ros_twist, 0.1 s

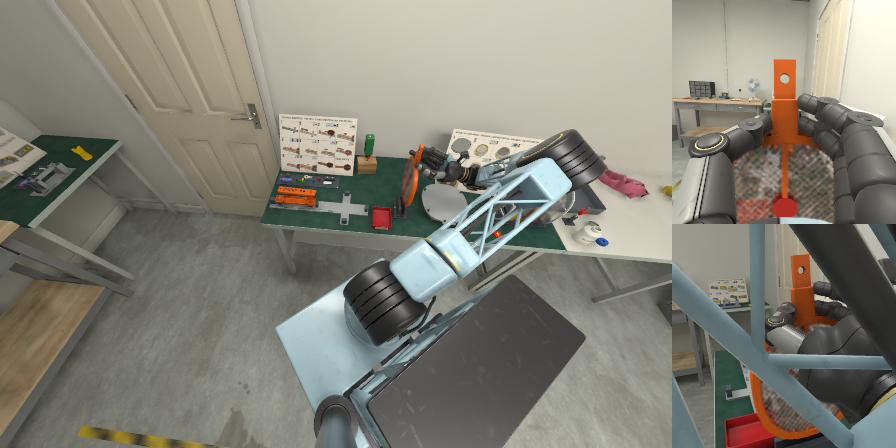R 420 -526 303, 62 75 23, 77 -64 0, 27, tips 0 -25 175, 30 24 178, 0 26 178, -30 97 176. Camera 0 163 913, 47 -31 -82, -55 -83 0

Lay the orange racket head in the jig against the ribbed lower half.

twist: {linear: {x: 0.030, y: 0.056, z: 0.164}, angular: {x: -0.44, y: 0.31, z: 0.00}}
gripper: {position: 0.012}
thumb: {thumb_x: 0.000, thumb_y: 0.000, thumb_z: 0.000}
index: {index_x: 0.000, index_y: 0.000, index_z: 0.000}
middle: {middle_x: 0.000, middle_y: 0.000, middle_z: 0.000}
ring: {ring_x: 0.000, ring_y: 0.000, ring_z: 0.000}
